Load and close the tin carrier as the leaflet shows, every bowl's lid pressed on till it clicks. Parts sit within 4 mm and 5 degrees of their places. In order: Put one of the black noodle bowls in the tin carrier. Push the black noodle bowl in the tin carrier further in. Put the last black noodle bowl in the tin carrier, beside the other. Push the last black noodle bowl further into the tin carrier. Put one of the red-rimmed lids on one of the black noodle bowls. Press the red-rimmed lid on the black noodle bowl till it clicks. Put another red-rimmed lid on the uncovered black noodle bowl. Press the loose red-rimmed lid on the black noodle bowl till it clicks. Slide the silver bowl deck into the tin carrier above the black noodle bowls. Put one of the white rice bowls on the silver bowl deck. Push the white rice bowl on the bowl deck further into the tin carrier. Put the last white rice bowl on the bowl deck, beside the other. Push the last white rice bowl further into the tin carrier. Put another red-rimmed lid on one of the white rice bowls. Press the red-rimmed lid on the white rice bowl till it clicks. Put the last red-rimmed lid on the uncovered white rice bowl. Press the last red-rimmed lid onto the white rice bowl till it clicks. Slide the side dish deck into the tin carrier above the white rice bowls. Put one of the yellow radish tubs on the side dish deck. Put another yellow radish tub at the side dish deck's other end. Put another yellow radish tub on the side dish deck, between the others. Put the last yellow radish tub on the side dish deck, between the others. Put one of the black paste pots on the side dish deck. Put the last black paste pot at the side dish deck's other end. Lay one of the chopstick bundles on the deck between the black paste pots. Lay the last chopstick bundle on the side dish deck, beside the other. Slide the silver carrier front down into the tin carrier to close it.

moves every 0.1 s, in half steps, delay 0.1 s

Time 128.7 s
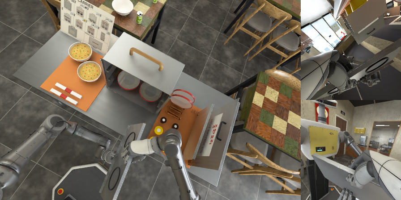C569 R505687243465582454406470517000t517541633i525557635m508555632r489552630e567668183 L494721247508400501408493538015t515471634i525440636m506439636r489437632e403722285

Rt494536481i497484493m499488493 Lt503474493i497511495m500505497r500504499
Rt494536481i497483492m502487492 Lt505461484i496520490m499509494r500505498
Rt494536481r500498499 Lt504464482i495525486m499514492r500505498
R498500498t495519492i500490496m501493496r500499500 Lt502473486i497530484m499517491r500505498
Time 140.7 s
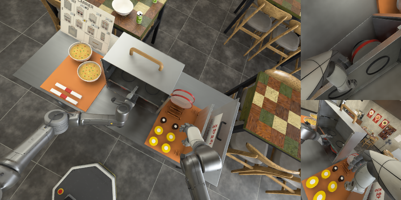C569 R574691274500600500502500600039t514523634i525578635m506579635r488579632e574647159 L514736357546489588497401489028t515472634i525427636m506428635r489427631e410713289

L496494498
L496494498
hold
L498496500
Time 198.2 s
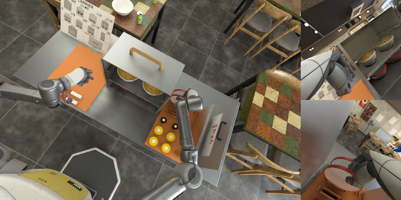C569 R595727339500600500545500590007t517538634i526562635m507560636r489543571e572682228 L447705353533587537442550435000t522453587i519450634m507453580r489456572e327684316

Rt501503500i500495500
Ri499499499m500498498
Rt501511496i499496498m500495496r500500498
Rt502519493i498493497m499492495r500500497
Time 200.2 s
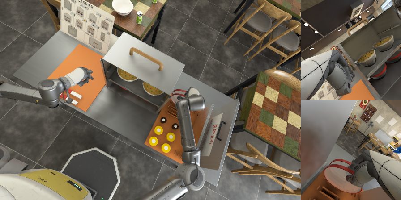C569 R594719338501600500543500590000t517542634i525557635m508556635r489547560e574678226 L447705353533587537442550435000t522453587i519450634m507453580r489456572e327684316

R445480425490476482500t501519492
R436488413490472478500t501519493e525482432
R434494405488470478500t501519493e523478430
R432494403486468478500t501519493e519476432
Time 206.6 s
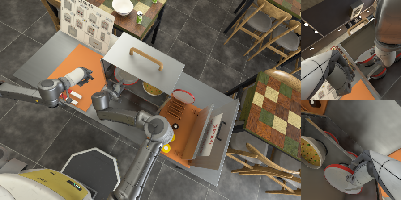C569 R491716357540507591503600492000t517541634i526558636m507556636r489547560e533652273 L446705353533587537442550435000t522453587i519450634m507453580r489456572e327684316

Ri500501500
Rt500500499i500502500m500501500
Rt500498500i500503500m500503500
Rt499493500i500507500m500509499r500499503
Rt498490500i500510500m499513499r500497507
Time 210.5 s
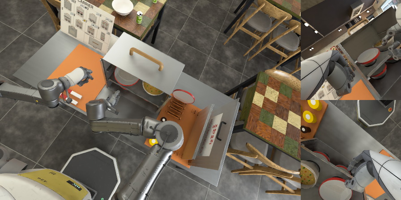C569 R487708332544531585478595477029t515528634i526573635m507573635r489544571e543643265 L446705353533587537442550435000t522453587i519450634m507453580r489456572e327684316

R578432483515546530500 L532498489500492500500
R582428485515548530500 L556500485500486500500e581538537
R580428485515548532500 L578500481502482500500e615544546
R580426485515548532500 L596500476502478502500
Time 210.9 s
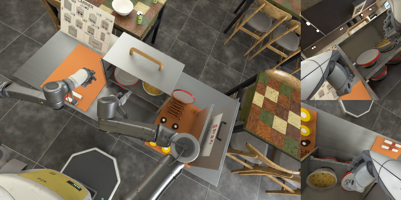C569 R502695329562535571454589496029t515528634i526573635m507573635r489544571e555638254 L453705352532587539446550432000t522453587i519450634m507453580r489456572e336688321

R582428483515548530500 L606500474500474502500
R582426483515548530500 L608498476500474502500
R582426483515548530500 L602498486502476500500e654522515
R580426483515548530500 L588502508502482500500e620506506
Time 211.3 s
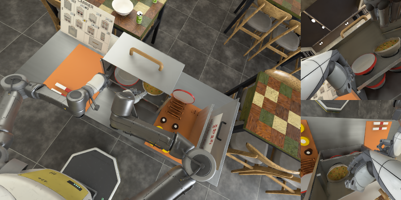C569 R520680325574544551439576523029t515528634i526573635m507573635r489544571e564634241 L473706349524587543458549424000t522453587i519450634m507453580r489456572e367698329

R580426485515548530500 L575504531502486500500e588496502
R582432489515546530500 L557506555500492500500e554492503
R586444494515544528500 L541506567e528488503
R592462502512542526500 L525506564e512490504
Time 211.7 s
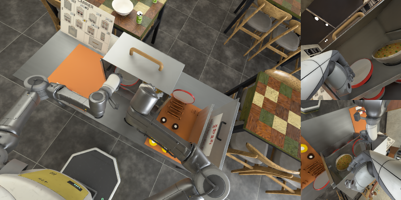C569 R537666322576557530436557552029t515528634i526573635m507573635r489544571e570630229 L489707354519587546466550420000t522453587i519450634m507453580r489456572e387698330

R596478510512540524500 L515504548e506492502
R600494516510536522500 L506502526502500498500
R602504522510534522500
R598518524512534522500
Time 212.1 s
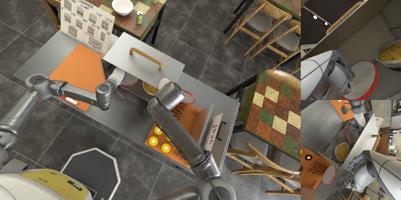C569 R557662323571569514445541573029t515528634i526573635m507573635r489544571e573631222 L493708364519587546467549420000t522453587i519450634m507453580r489456572e389696330

R591530528512536522500e506530504
R579548533514542524500e502532516
R567562537515546528500
R555576539517548530500
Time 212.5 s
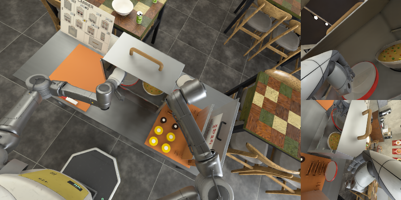C569 R576668329560580502462526589029t515528634i526573635m507573635r489544571e574636222 L494708364519587546467550420000t522453587i519450634m507453580r489456572e389696330

R547584539517550532500
R545590539517550532500
R545590541519550532500
R545590541519552532500t500500501
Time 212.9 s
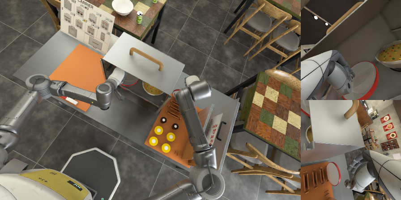C569 R587686336538592493492511599029t515528634i526573635m507573635r489544571e574647228 L493708365519587546467550420000t522453587i519450634m507453580r489456572e389696330

R543590539517552532500
R541586535517548530500e481556544
R537578531514542526500e477548542
R526560524512534520500
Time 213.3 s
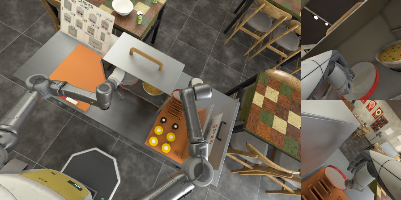C569 R596704345512599494527503596029t515528635i526573635m507573635r489544571e571658235 L493708365519587546467550420000t522453587i519450634m507453580r489456572e389696330

R516542516508524512500
R506522510506514506500
R500510504
hold
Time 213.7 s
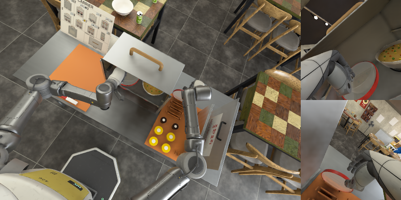C569 R601714349500600499544501590029t515528635i526573635m507573635r489544571e569664239 L494708365519587546467550420000t522453587i519450634m507453580r489456572e389697330

hold
hold
L498498500
hold
R492496498 L496498500
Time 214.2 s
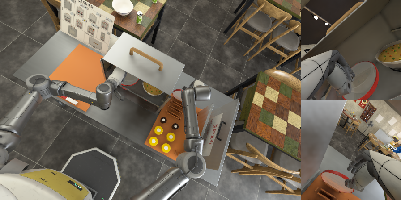C569 R601715349500600499544501590029t515528635i526573635m507573635r489544571e568665240 L493708365519587546467550420000t522453587i519450634m507453580r489456572e389697330

L496498500
hold
hold
R496506498t500502500i500499500 L500508504
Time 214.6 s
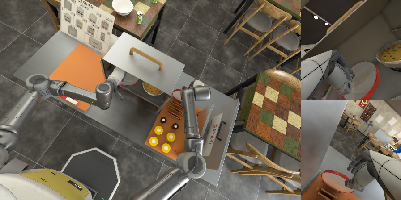C569 R600715349500600499544501590029t515528635i526573635m507573635r489544571e569665239 L493708365519587546467550420000t522453587i519450634m507453580r489456572e389697330

R496514498t501507498i500497499m500497499r500500499 L502518508
R496526498t500502500i500499500m500499500r500500501 L502524508
R496532498m500499500 L500524508
R496538496502500500500r500500501 L500518508
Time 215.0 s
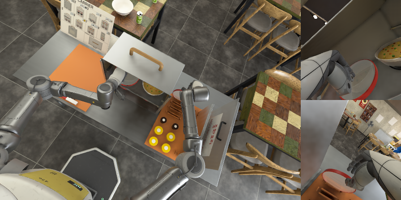C569 R600719349500600499544501590023t516532634i526571635m507572635r489544571e568666240 L494712367519587546467550420000t522453587i519450634m507453580r489456572e389698330

R496536496t500499500 L502510508
R496530498 L504504512
R496522498 L506502518e508490502
L508502524
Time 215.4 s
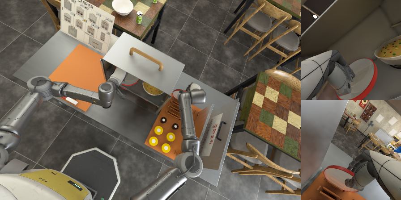C569 R600726349500600500544500590025t515530634i526572635m507572635r489544572e568671239 L495714369519587546467550420000t522453587i519450634m507453580r489456572e389699329

R498502498 L508502526i499497501
L508504522
L506504520
L504508514i500499500
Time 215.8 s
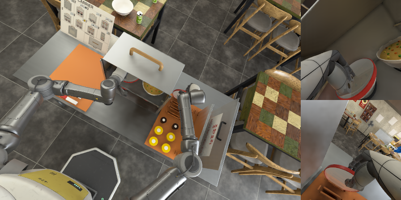C569 R600727349500600500544500590025t515530634i526572635m507572635r489544572e568672239 L497714374519587546467550420000t522453587i518448635m507453580r489456572e391697330

L500512508
L498516502
L498524500i499497501
L498528502i500498501
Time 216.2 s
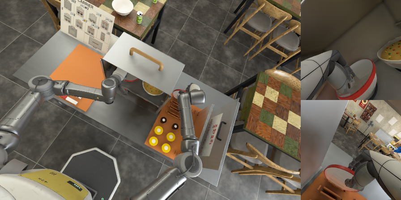C569 R600727349500600500544500590025t515530634i526572635m507572635r489544572e568671239 L498715375520586547467551420000t522453587i519448634m507453580r489456572e391698330

L498528504i500498501
L498524506i500501500
L498518506
L498504506i500503499
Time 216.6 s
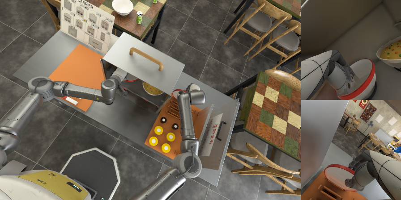C569 R600727349500600500544500590025t515530634i526572635m507572635r489544572e567672240 L498715375520586547467551421000t522453587i518445635m507453580r489456572e391699329

L496486502e502484508
L490472482e498482508
L479462456i500502499e492486506
L467464427i500501500
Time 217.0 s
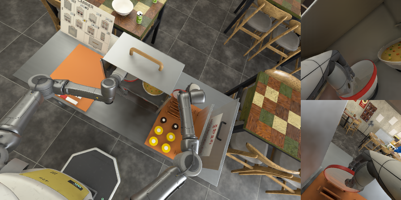C569 R600728350500600500544500590025t515530634i526572635m507572635r489544572e568672240 L497712373519587546467550420000t522453587i519448635m507453580r489456572e391697330

L458472409
L456480403e488514494
L460484407e494510496
L467488425
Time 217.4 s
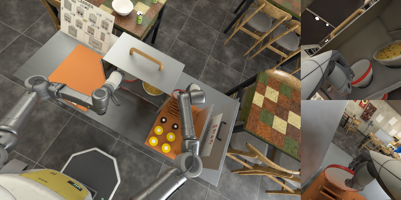C569 R600727349500600500544500590025t515530634i526572635m507572635r489544572e568671239 L489707355520586547467551420000t522453587i519449634m507453580r489456572e387698330

L477492444
L485494468
L492496482
hold
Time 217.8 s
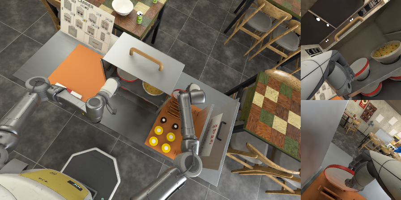C569 R600727349500600500544500590025t515530634i526572635m507572635r489544572e568672239 L485706345520586546467550420000t522453587i519449634m507453580r489456572e386700329

hold
hold
Rt500502500i500498500m500499500 L480496502500504500500
Rt501505500i500495500m500495500 L460496507500510500500
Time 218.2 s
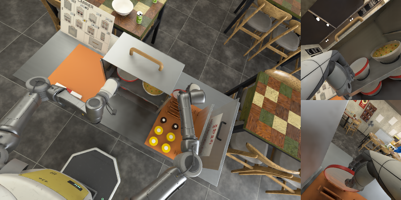C569 R600727349500600500544500590025t515530634i526572635m507572635r489544572e568672239 L485706345519587546467550420000t522453587i519449634m507453580r489456572e387700329

Ri500495500 L432498513500516500500e404486502
Rt501505500i500495500m500495500 L414498520500520500500e372478496
Rt501504500i500495500m500495500 L398498522498522500500e348468487
Rt501504500i500495500m500495500 L394498522498524500500e337462473
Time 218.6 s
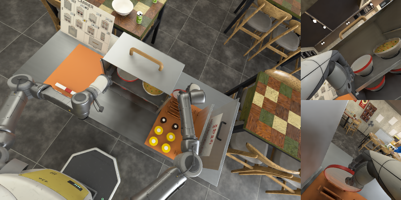C569 R600727349500600500544500590014t516536634i526566636m507566635r489544572e568671239 L471705348524587544457550425000t522453587i519449634m507453580r489456572e369698329

Rt501504500i500494500m500495500 L398498520500524498500e341452461
Rt501504500i500494500m500495500 L408498518500524498500e359446453
Rt501504500i500494500m500495500 L426498513500518500500
R500494498t501504500i500495500m500495500 L446496511500514500500
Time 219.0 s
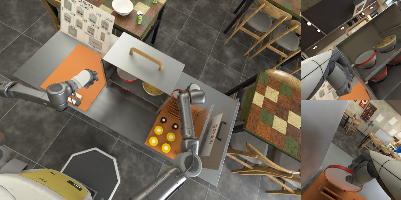C569 R600727349500600500544500590003t517540634i526559636m507560635r489544572e568672239 L452705352531587539445550433000t522453587i519449634m507453580r489456572e337688321

R500486498t500504499i499497499m500499499r500500499 L472498507
R498476496t501513495i498494497m499496497r500500497
R496462490500498498500t502521491i497491495m499493495
R492454482498496496500t502521491i497490495m499492495r500500497 L500498496
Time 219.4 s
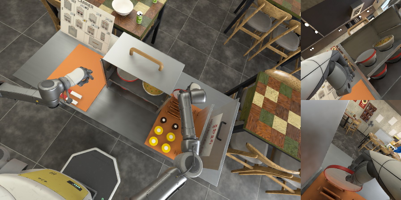C569 R599724349500600500544500590000t517542634i526558636m507558635r489544570e568670239 L447705353533587538442550435000t522453587i519449634m507453580r489456572e327683316

R479454462496490492500t502520492i497489495m500491496r500500497
R467462443494484488500t502520492i498488495r500500497e531472447
R457476421490476484500t502519492r500500497e537470431
R448486407488472480500t502520493r500501497
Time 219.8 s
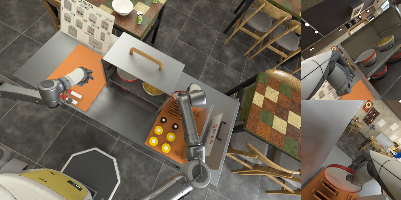C569 R595715341508600497536499593000t517543634i526558635m508558635r489544566e573665231 L447705353533587538443550435000t522453587i519449634m507453580r489456572e327683316

R444492397486470478500t502520493i497489496r500501497
R442492395486468478500t502520492r500501497
R442496393484468480500t502520492m498491495r500501497
R442496395484468478500t502520491
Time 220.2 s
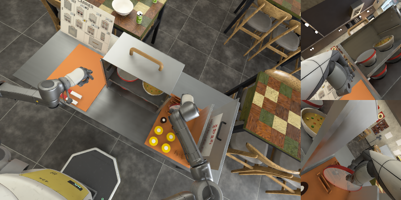C569 R585714320526596493516503599000t517543634i526557636m508558635r489545562e580660212 L447705353533587538443550435000t522453587i519449634m507453580r489456572e327684317

R440496399484468478500t502520491r500501499
R436496407484468476500t502520492r500501499e507472446
R425496423482466476500t502520492
R413496444481464472500t502520492
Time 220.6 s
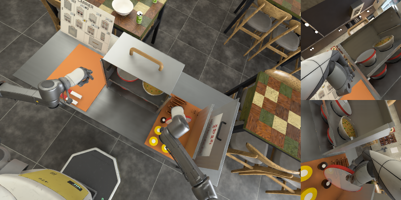C569 R573712300544589492494512599000t517542634i526557636m507558635r489546560e583655197 L447705353533587538443550435000t522453587i519449634m507453580r489456572e327684317

R397500470479460470500t502520492
R386500490479458468500t502520492
R380500502479456468500t502520492
R378500504479456466500t502520492e476504610
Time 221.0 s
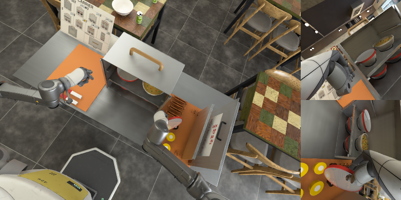C569 R553712295564577497471528592000t517542634i526557636m507558635r489546560e582654203 L447705353533587538443550435000t522453587i519449634m507453580r489456572e327683316

R376498504479456466500t502520492m499492496
R378498504479456466500t501520492
R386500504479456466500t501520492
R396500506479454464500t501520492
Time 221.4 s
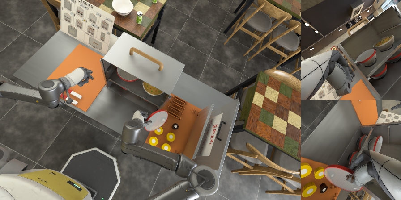C569 R529711297580559511454549574000t517542634i526557636m506558635r489546560e576655226 L447705353533587538443550435000t522453587i519449634m507453580r489456572e327683317

R418498507479452464500t501520492
R442498507479450462500t501520492e453476569
R468500509477450462500t501520492
R486500512477448460500t501520492i497489495
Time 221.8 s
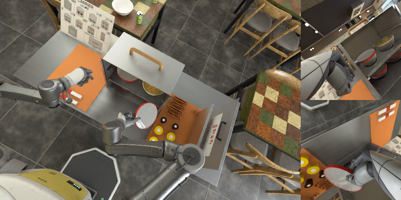C569 R514710300586539533449572548000t517542634i526557636m506558635r489546560e564653245 L446705353533587538443550435000t522453587i519449634m507453580r489456572e327683317

R498500514477446460500t501520492
R502500514477446460500t501520492
R504498514477446460500t501520492m500492496
R504498514477446460500t501520492
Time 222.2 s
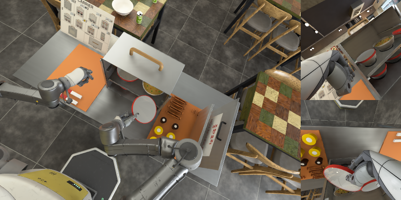C569 R512710304577522560461591516000t517542634i526557635m506558635r489546560e560647250 L447705353533587538443550435000t522453587i519449634m507453580r489456572e327683317

R504496514479450462500t501520492
R504496514481454464500t501520492
R504496510485466472500t501520492e496470498
R504496506490476482500t501520492
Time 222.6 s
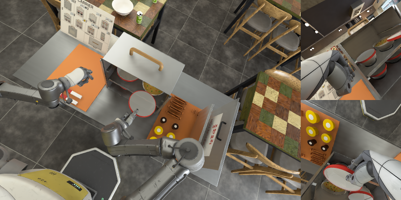C569 R512709309557514581485599493000t517542634i526557635m507558635r489546560e559641249 L446705353533587538443550435000t522453587i519449634m507453580r489456572e327683317

R502498502494486490500t501520492
Rt501520492
Rt501520492
R500498498500500500500t501520492
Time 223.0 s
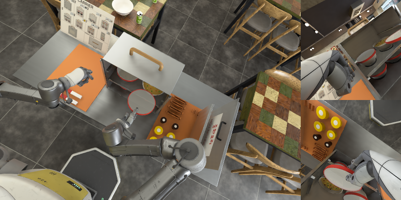C569 R512709310551514585492599488000t517542634i526557635m507558635r489546560e559638249 L446705353533587538443550435000t522453587i519449634m507453580r489456572e327683316

Rt500520492
Rt500520492
Rt500520492
Rt500520492
R502500496t500520492
R504500494t500520492 L502498496
Rt500520492
Rt500520492
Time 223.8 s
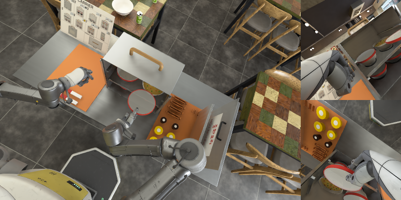C569 R513709309551514585492599488000t517542634i526557635m507558635r489546560e559638249 L447705353533587538443550435000t522453587i519449634m507453580r489456572e327684317

R502498498t500520492
Rt500520492
R504500504t500520492
R512502518502500498500t500520492
R523504534504500498500t500520492
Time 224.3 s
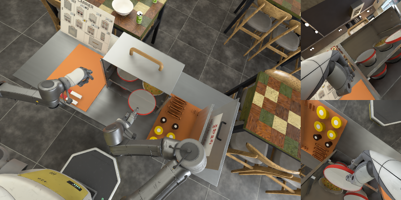C569 R513709310551514585493599488000t517542634i526557635m507558635r489546560e559638248 L447705353533587538443550435000t522453587i519449634m507453580r489456572e327684317

R533506551506500498500t500520492 L502498498
R541508563506500498500t500520492
R545510569506500498500t500520492
R543510567506500498500t500520492
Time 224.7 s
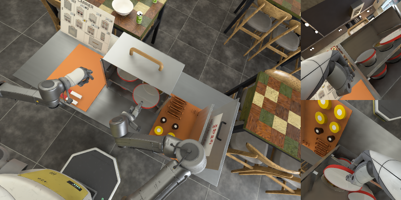C569 R520711322551510585494599492000t517542634i526557635m507558635r489546560e560640248 L447705353533587538443550435000t522453587i519449634m507453580r489456572e327684317

R539510561506500498500t500520492
R533512551506500498500t500520492e494514510
R525514538506500498500t500520492
R514516522504500498500t500520492
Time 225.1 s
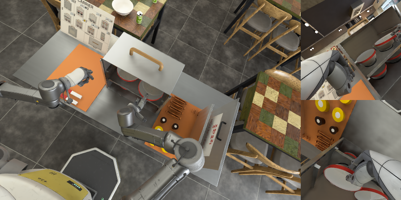C569 R528713335552506585496600496000t517542634i526557635m507558635r489546560e560643249 L447705353533587538443550435000t522453587i519449634m507453580r489456572e327684317

R508512510t500520492
R504508502502498498500t500520492
Rt500520492
Rt500520492
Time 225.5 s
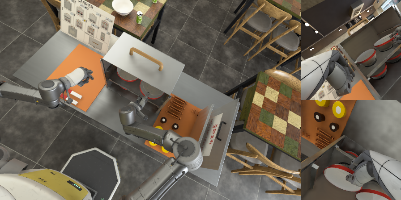C569 R530716337552504585497600497000t517542634i526557635m507558635r489546560e560646250 L447705353533587538443550435000t522453587i519449634m507453580r489456572e327684317

Rt500520492m500493497
Rt500520492
Rt500511496i498494498m500496498
Rt500501500i500499500m499499500
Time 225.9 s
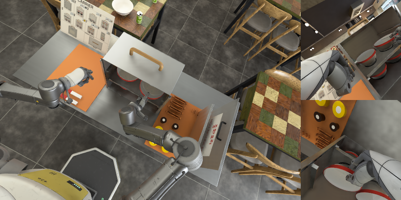C569 R529716337552504585497600497000t517542634i526557635m508558635r489546560e560646250 L447705353533587538443550435000t522453587i519449634m507453580r489456572e327684317

Rt500499500i500501500m499500500
Rm499501500
Rt500500499i500501499
Rt500500499i500501500m500501500
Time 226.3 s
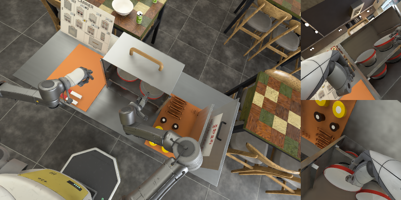C569 R529716337552504585497600497003t517540634i526559636m507559635r489546560e560646250 L447705353533587538443550435000t522453587i519449634m507453580r489456572e327684317

Rt499496500i500505500m500505500
Rt499491500i500509500m500509500r500498505
Rt498489500i500511500m500511500
Rt499492500i499509500m500509500r500499506
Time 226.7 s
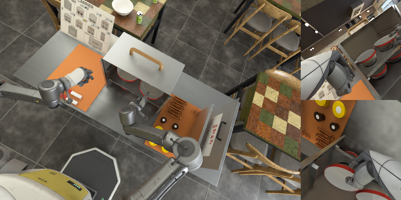C569 R529716337552504585497600497015t516534634i526566635m506566635r489545563e560646250 L447705353533587538443550435000t522453587i519449634m507453580r489456572e327684317

Rr500499506
Rr500499506
hold
R500500498500500502500
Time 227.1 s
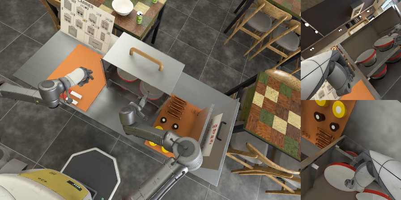C569 R529716337552504585497600497028t515529634i525572635m507573635r489543570e560646250 L447705353533587538443550435000t522453587i519449634m507453580r489456572e327684317

R500500498498500502500
R502502496494500502500
R500502496492500504500
R500504496490500506500
